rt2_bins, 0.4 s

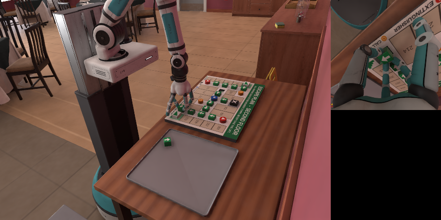R 364 123 46, 0 0 -100, 99 11 0, 30, tips 0 -22 146, 89 -29 145, 14 19 146, -14 19 146, -89 -29 145. Base. Camera 956 -676 689, -55 63 -55, 78 61 -9

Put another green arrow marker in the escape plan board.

0 128 128 119 128 128 128 231 128 128 128 128 128 128 128 128 128 128 128 128 128 128 128 128 128 128
